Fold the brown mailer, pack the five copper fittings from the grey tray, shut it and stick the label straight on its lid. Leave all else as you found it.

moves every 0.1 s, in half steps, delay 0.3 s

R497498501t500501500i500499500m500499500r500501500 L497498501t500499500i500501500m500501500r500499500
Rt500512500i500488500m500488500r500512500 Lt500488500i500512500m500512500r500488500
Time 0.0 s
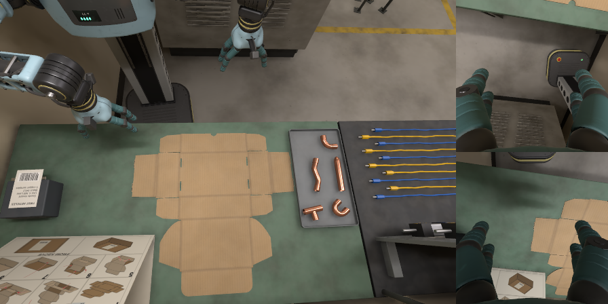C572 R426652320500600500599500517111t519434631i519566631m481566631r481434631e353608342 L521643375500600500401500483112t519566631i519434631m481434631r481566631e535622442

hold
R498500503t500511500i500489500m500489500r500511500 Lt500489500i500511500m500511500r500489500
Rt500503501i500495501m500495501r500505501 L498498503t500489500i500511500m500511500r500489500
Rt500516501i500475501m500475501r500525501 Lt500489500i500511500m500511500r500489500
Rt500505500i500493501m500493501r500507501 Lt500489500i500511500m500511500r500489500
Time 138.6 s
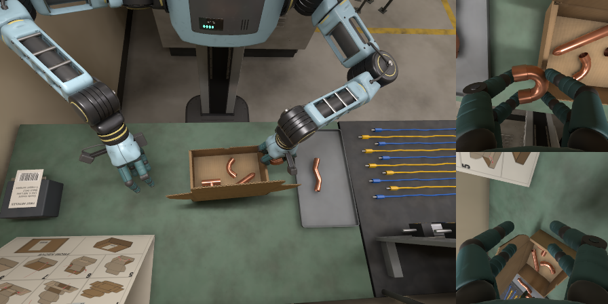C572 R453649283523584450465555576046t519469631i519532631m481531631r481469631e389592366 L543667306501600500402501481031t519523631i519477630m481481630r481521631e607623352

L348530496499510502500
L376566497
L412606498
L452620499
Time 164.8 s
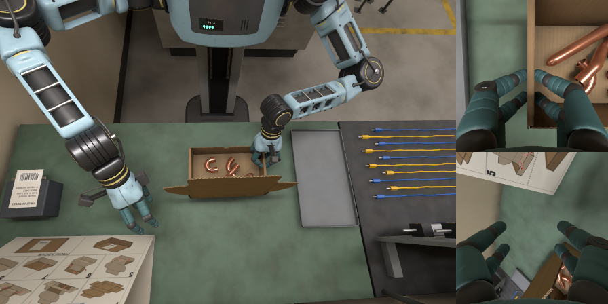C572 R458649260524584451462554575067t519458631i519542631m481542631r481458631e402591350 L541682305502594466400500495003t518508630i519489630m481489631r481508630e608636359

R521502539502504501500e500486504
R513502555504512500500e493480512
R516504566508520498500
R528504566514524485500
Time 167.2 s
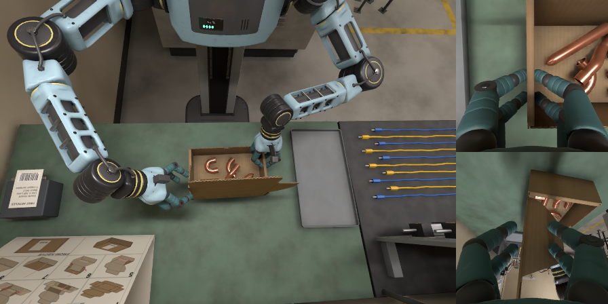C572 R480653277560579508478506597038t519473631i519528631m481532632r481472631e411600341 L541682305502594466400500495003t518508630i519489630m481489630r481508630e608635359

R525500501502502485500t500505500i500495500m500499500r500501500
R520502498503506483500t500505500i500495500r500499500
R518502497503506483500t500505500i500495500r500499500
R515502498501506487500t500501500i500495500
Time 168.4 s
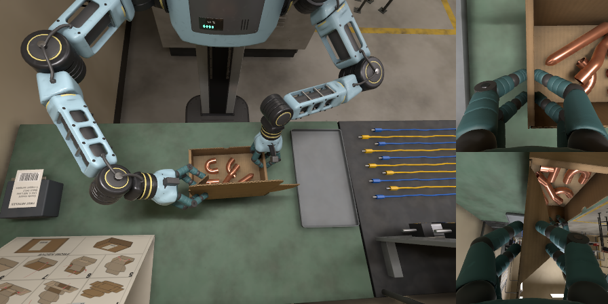C572 R490653277576564508484507599014t519481631i519512631m481528632r481476631e413607340 L542682305502594466400500495003t519508630i519489630m481489630r481508630e608635359

Rt500528483i500460466m500460473r500540473
Rt500521487i500462465m500474481r500531478
Ri500462466m500474482r500531479 Lt500487493i500521489m500520489r500482490
Lt500499499i500502499m500502499r500498499
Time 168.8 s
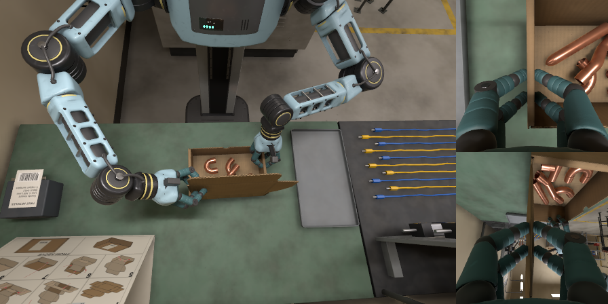C572 R490654277576564508485506599000t519492627i519506629m481507625r481489627e413607340 L541681305501594466400500495003t519508630i519489630m481489630r481508630e608635359

Lt500502500i500498500m500498500r500502500
Lt500503500i500496500m500496500r500503500
Lt500509500i500491500m500491500r500509500
Lt500524500i500477500m500478500r500524499
Lt500533500i500472501m500472501r500533499
Rt500520489m500474481r500531480 Lt500524500i500479500m500478500r500524500
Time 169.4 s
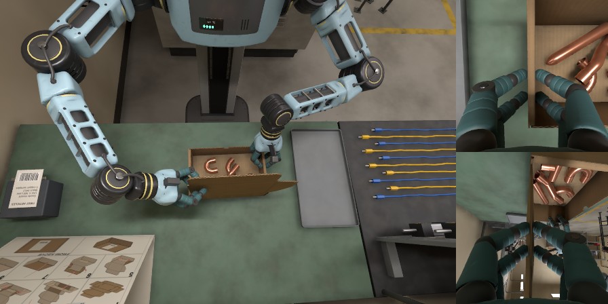C572 R490654277576564508485506599000t519492627i519506629m481507625r481489627e413607340 L541681305501594466400500495009t519511630i519486630m481486631r481512631e608635359

Lt500511500r500513500
hold
Li500498500r500501500
Ri500462466m500473480
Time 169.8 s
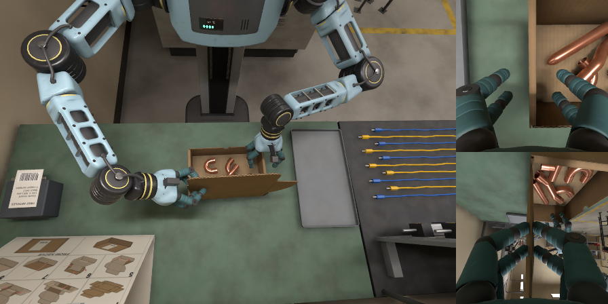C572 R490654276576564508485506599000t519492627i519506629m481507625r481489627e413607340 L542681305501594466400500495065t519542631i519461631m481461631r481540631e608635359

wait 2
L500490504
L500468507498498499500
L512440512497498501500
L531410514497500505500
L561400511494504510500
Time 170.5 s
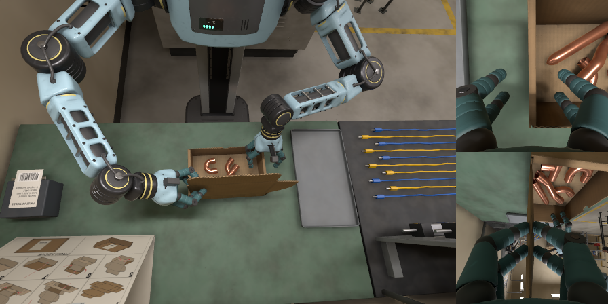C572 R490654276576564507485506599000t519492627i519506629m481507625r481489627e412607340 L541681305501594466400500495068t519542631i519458631m481458631r481542631e608635359

Ri500462465m500473479r500530480 L597410505491506515500
L621430494488498523500
L624442477489478533500
L607452460490454539500
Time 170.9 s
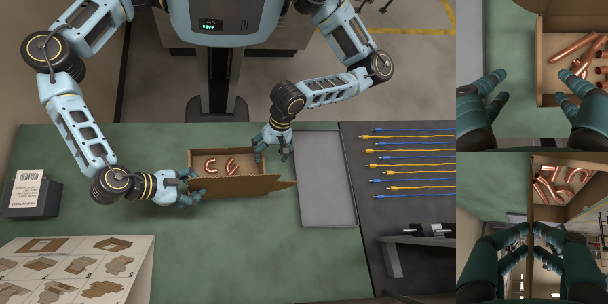C572 R490654276576564508485506599000t519492627i519506629m481507625r481489627e412607340 L546667307499593463400497495068t519542631i519458631m481458631r481542631e614630362

L576464448494434541500
Rm500472478 L549476443498422541500
L535482442501418540500
L528484442501416540500
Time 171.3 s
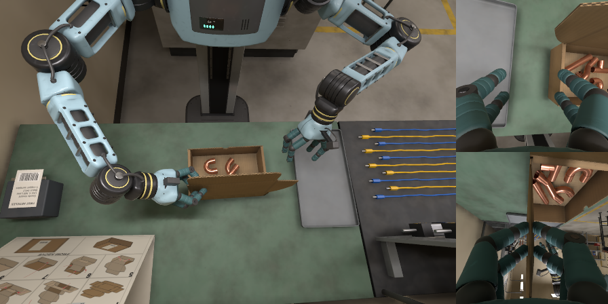C572 R490653277576564507485507599000t519491627i519506629m481507625r481489627e412607340 L567656303486589456404478485068t519542631i519458631m481458631r481542631e628619380

L528482442501416540500
L519484434501420540500
L505484419503428542500
L475486403503452534500
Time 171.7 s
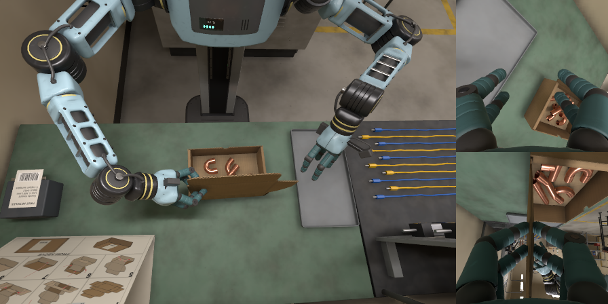C572 R490654276576564507485507599000t519491627i519506629m481507625r481489627e413607340 L575652292487586450431456442068t519542631i519458631m481458631r481542631e628620379

Rt500520489m500472476r500530481 L438490394502492520500
L425496412500518507500
L445498448499520502500
hold
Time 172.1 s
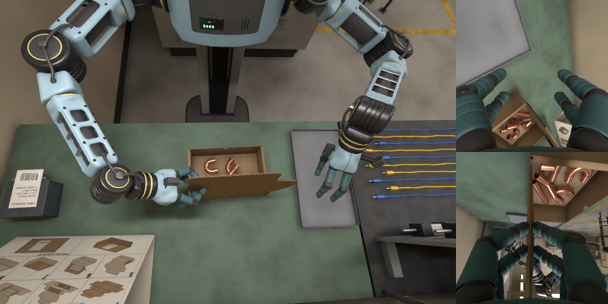C572 R490653277576564507485507599000t519491627i519506629m481507625r481489627e412607340 L577650277488584447475446420068t519542631i519458631m481458631r481542631e622624369

hold
L497496505
R501498503 L498498503
Rt500515493i500466472m500476482r500524487
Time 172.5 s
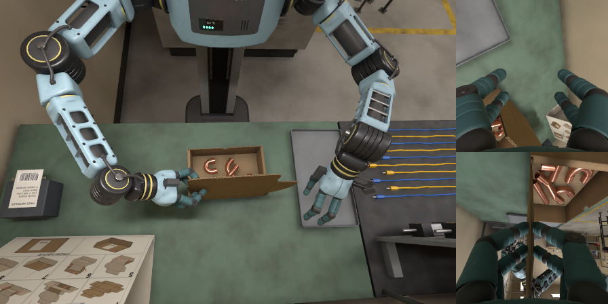C572 R490654276576564507485507599000t519491627i519506629m481507625r481489628e412607340 L567649265481584450471446421068t519542631i519458631m481458631r481542631e612626358

Rt500514494i500468474m500478484r500522489 L496500502
Rt500517492i500465470m500475480r500526485 L480500502498502499500
Rt500520489i500463465m500472476r500531481 L462502505
L456502515501500498500
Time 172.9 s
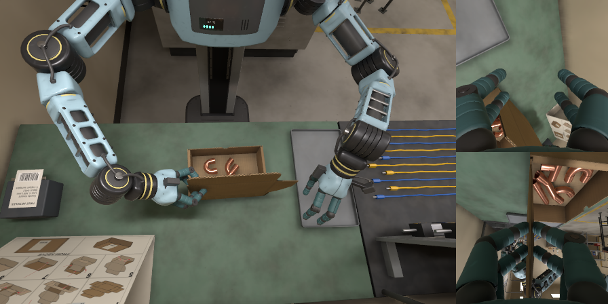C572 R490654276576564507485507599000t519491627i519506629m481507625r481489628e412607340 L567649266481584449471445422068t519542631i519458631m481458631r481542631e612626358

L463504529503496499500
Rr500530481 L471504548504488500500
L472504561505482503500
L464504563509478515500
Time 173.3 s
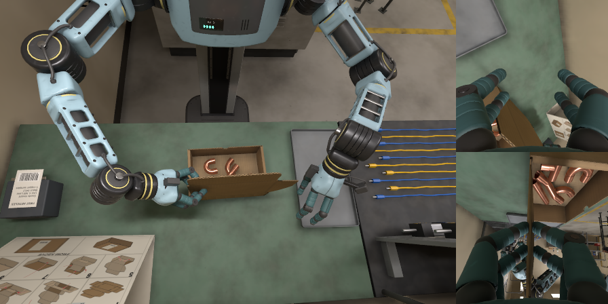C572 R490654276576564507485507599000t519491628i519505629m481507625r481489628e412607340 L562650266481584449470445422068t519542631i519458631m481458631r481542631e611627357

L455504555512476526500
Ri500464467 L465504535510480525500
L476502516m500504501
Rt499522488i500465469 Lm500504501
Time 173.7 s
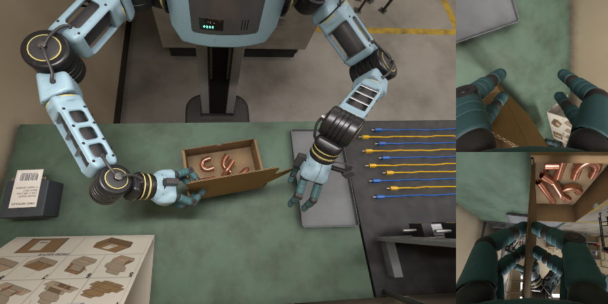C572 R490654276576564507485507599000t519490628i519504628m481506624r481489628e412607340 L556650275483585450478447418068t519542631i519458631m481456631r481542631e612628359

Lm500503501
Rt500524487i500467470m500474479
Lm500501500
hold
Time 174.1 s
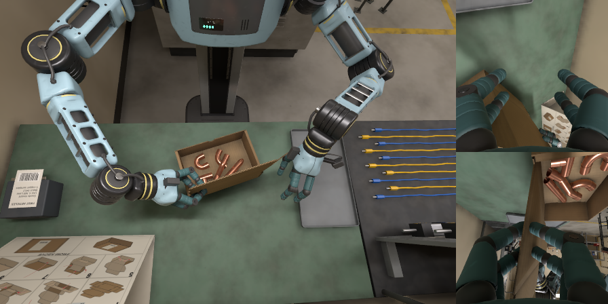C572 R490654276576564508484507598000t519488629i519503627m481505623r481488628e413608340 L552651280478585452491449414068t519542631i519458631m481458631r481542631e612630360

R498498503502496501500t500516492i500476482m500481487r500521488 L503498499m500499500
R495498501506480501500t500504499i500494497m500495498r500505498 L516496489498504496500
R490498501511466505500t500498500i500501500m500501500r500499500 L527494479497510493500
R490498501514456504500t500496500i500503500m500503500r500497500 L536494472495512492500m500498499
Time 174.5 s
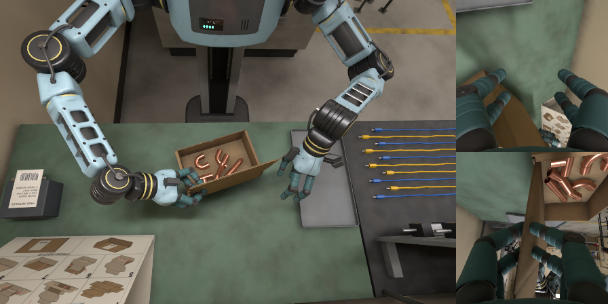C572 R490654276576564508484507598000t518489629i519503627m481505623r481488628e413607340 L552651280478585452491450414068t519542631i519458631m481460632r481542631e612630360

R489496503513458506500t500493500i500509500m500507501r500494500 L537496471495512492500
R487496506509470505500t500486501i500521501m500519505r500486501 L538494472494510491500
R486496508t500488502i500523502m500524506r500484501 L537494471494512491500
R483498508500494504500i500515502m500525505r500489501 L534492471494512491500
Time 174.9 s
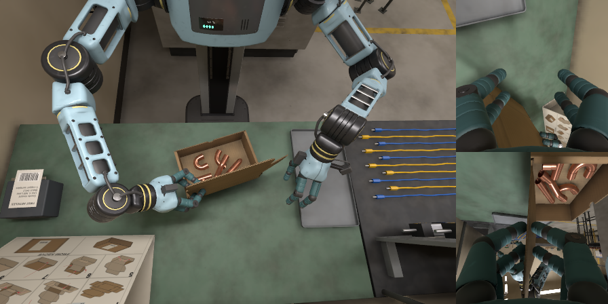C572 R488654276571565527464500593005t519486629i519507628m481509624r481484629e423609335 L556651275479585452485448416068t519542631i519458631m481459631r481542631e612629360

R480498506496496507500m500521503r500496501 L534492471494512491500
R475498503495496509500m500515501r500501501 L536494472494510491500
R473496502495494509500t500499500m500500501 L533494473494510491500
R471496501497494510500m500492500 L521496485
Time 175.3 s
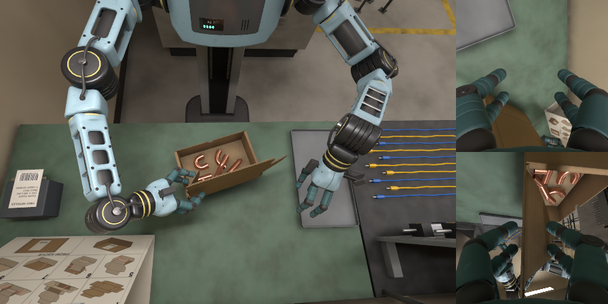C572 R486653277566566536455497589037t519473631i519527630m481533631r481471630e432609332 L563650270479584451476447419068t519542631i519458631m481458631r481542631e613627359

R462496500494494513500m500490500 L509498494
R432498501488498520500m500492499
R409500510483500527500m500493500
R419508544483504527500m500495500e392458542
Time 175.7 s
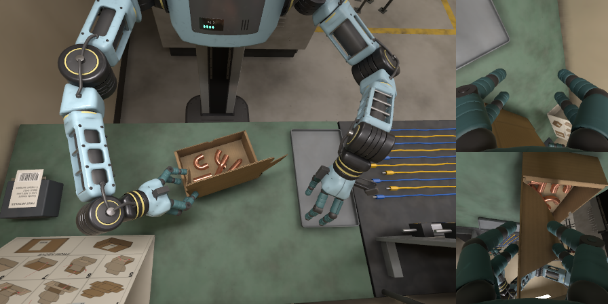C572 R480653276561570536452497588039t518472631i519528630m481537632r481472631e432608332 L568649265480584449469446422068t519542631i519458631m481458631r481542631e613626358

R448514578485506524500e380462558 Le499498497
R473522605486508522500e384468572
R489524622485510524500
R515530626485510528500
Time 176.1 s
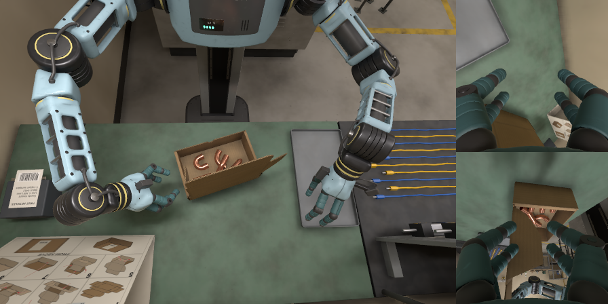C572 R467654280550582528453498588039t519472631i519528630m481529631r481472631e420602336 L568649265480584449469445422068t519542631i519458631m481458631r481542631e613626358

R551534616486510531500
R585538599487510532500
R608538584487508532500
R617538576487508532500e588462441
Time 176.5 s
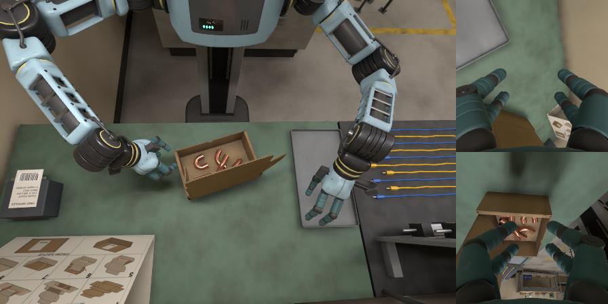C572 R466659300537592516459500591039t519472631i519528630m481528631r481472631e400597350 L568649265480584449469445422068t519542631i519458631m481458631r481542631e613625358

R619536575487508532500
R595530560489506526500
R554516538493504515500
R518506516
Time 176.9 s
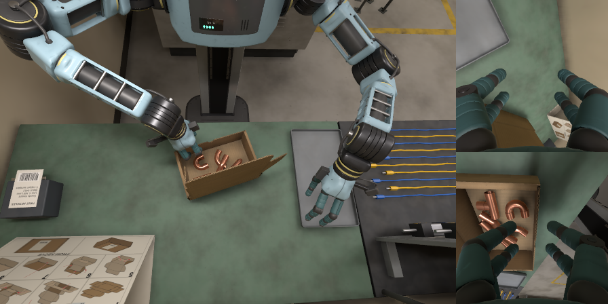C572 R485667315517598507465499594039t519472631i519528630m481528631r481472631e407592345 L568649265480584449469445422068t519542631i519458631m481458631r481542631e613625358

hold
hold
hold
hold
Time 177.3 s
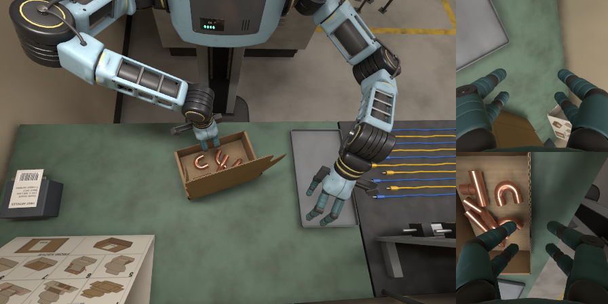C572 R494670321507600503467500594039t518472631i519528630m481528631r481472631e421588339 L569649265480584449469445422068t519542631i519458631m481458631r481542631e613625358

R508514502496500507500t500505500i500496501m500495500r500505500
R514530504494500513500
R515542502494500513500t500505500i500496500m500495500r500505500
R512546503497502510500t500505500i500495500m500495500r500505500
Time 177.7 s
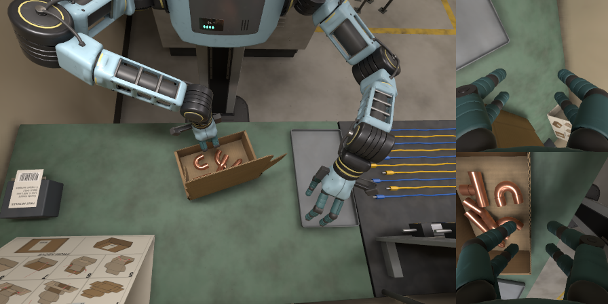C572 R494670321508600503467500594039t519472631i519528630m481528631r481472631e421588339 L568649265480584449469445422068t519542631i519458631m481458631r481542631e613625358

R506546501t500505500i500495500m500495500r500505500
R502544504499500502500t500505500i500495500m500495500r500505500
R499528502t500505500i500495500m500495500r500505500
R498514503t500505500i500495500m500495500r500505500 L498498503
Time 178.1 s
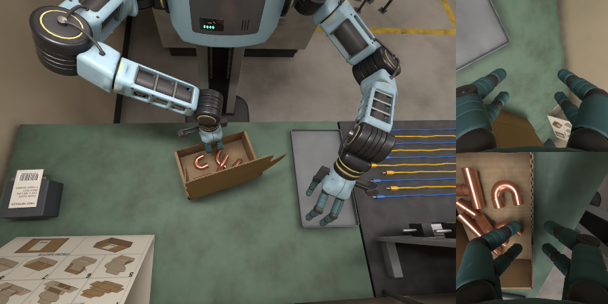C572 R497678321500600500468500595028t518479631i519523631m481522631r481478631e428589335 L569649265480584449469445422068t519542631i519458631m481458631r481542631e613625358

Rt500505500i500495500m500495500r500505500
Rt500505500i500495500m500495500r500505500
Rt500505500i500495500m500495500r500505500
Rt500505500i500495500m500495500r500505500
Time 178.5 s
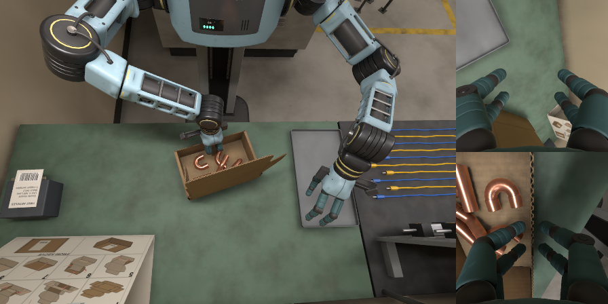C572 R497683321500600500468500595016t518485631i519517631m481516631r481484631e430592334 L568649265480584449469445422068t519542631i519458631m481458631r481542631e613625358

Rt500505500i500495500m500495500r500505500
Rt500505500i500495500m500495500r500505500
Rt501500500i500495500m500495500r500505500
R501498503500502500500t500499500i500495500m500499500r500505500
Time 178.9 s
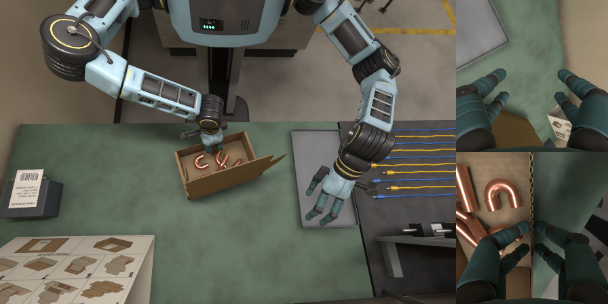C572 R497683321500600500467500595004t518491631i519512631m481511631r481489631e430592334 L569649265480584449469445422068t519542631i519458631m481458631r481542631e613625358

R513500498500508500500t500506497i500493496m500492496r500507496
R525500494500516500500t500516492i500480489m500479488r500521488
R534500490500520500500t500523486i500469477m500467477r500532477
R535498489500522500500t500524485i500466475m500465474r500533475
